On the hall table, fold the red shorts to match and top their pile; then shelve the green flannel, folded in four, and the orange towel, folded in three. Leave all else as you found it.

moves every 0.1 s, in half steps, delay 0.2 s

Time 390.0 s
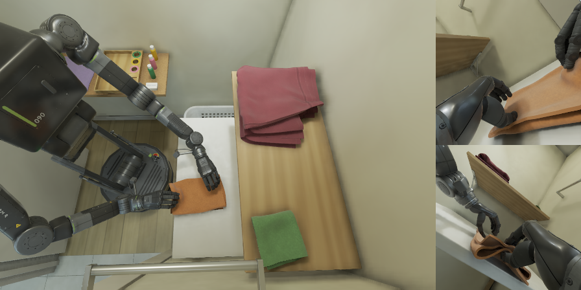C567 R460736287584553508553415505008t516531626i522553626m504555626r487548622l472551610e356684248 L497737299527574438471567568034t515478625i521429625m504429625r487428622l472427609e423689388

Ri499497499m500493499
Rt499509498i499495499m500498499
Rt500517496i499492497m500497498
Rt501523493i499488496m501496497
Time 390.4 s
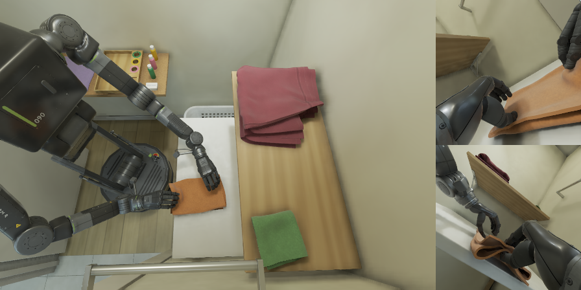C567 R460736287584553508553415505007t516530626i521552626m504551626r487547622l472549610e356684248 L497737299527574438471567568034t515478625i521429625m504429625r487428622l472427609e423689388

Rt501526491i499488495m501494496
Ri498488495 Lt500506500
Rt501524492
Rt501524492m500493497
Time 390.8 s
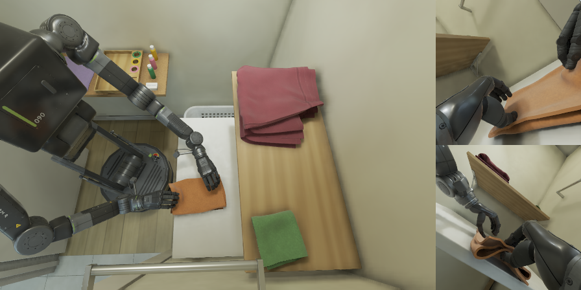C567 R460736287584553508553415505005t516532625i522551626m504553626r487547622l472549610e356684248 L497737299527574438471567568034t515478625i521429625m504429625r487428622l472427609e423689388

hold
Lt500507501
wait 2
L499492504
R500496500 L499480504
R501492502 L498468507
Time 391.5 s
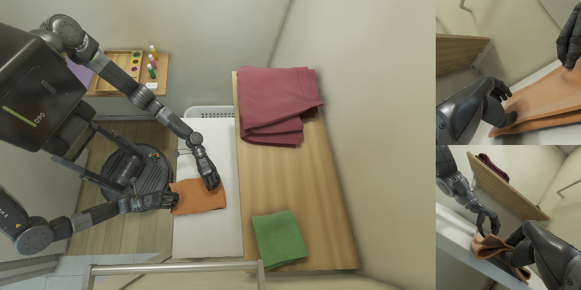C567 R460736287584553508553415505005t515533625i521552626m504553626r487547622l472549610e356684248 L497737299527574438471567568035t515478624i521429625m504429625r487428622l472427609e423689389

R502488501 L496458509t500503500
R505480503 L497452519498496501500t500498500
R507472502499502498500 L493454531498492499500t500495499
R511458503e502488485 L488462549495488497500t500495499
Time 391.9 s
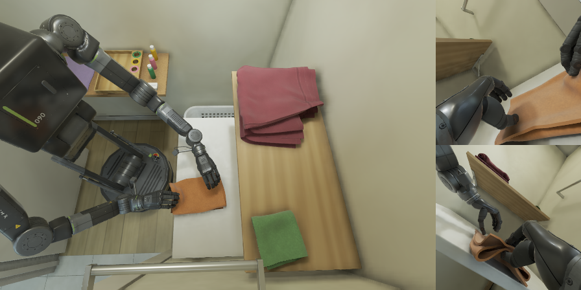C567 R461735287584553508553415505005t515533625i521552626m504553626r487547622l472549610e356683247 L497730301528574439470567568040t515483625i521429625m504429625r487428622l472427609e423689396

R516446504500502500500 L482466565495486497500
R520434505500504500500 L479470571495486497500t500498500
R520432505 L479474570495486497500
R520432505499504498500 L480480559493486498500
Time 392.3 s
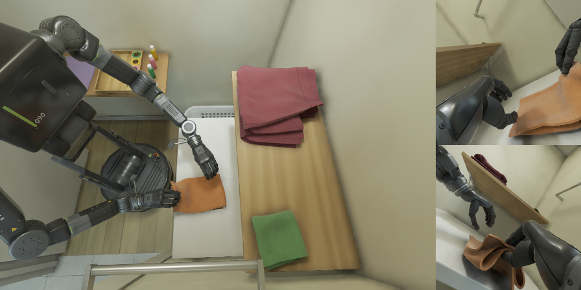C567 R464727287585553507553415504005t515533625i521552626m504553626r487547622l472549610e356681245 L495724311533572440466569564035t515479624i521429625m504429625r487428622l472427609e420691408

R519434503499506498500 L483482546495488497500
R521434503499508498500 L484484535495490497500
R523434502499508498500 L487486530497492497500
R524436504499508498500e518490497 L488488526498492499500
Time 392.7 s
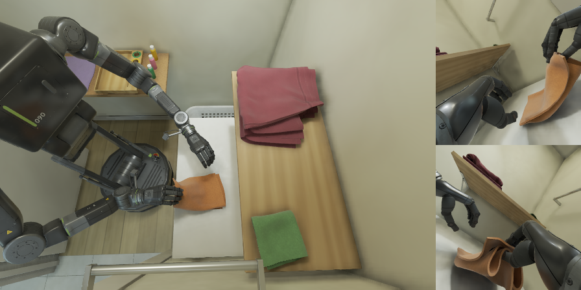C567 R468713288585552503552415502005t515533625i521552626m504553626r487547622l472549610e356680243 L492720322540569440461572558034t515478624i521429625m504429625r487428622l472427609e413692420

R524436504499510498500 L488488524498492499500
R526432504499510498500 L487490522498492499500
R524434504501510498500 L487490520497494497500
R519432503501508498500 L490490517497494497500
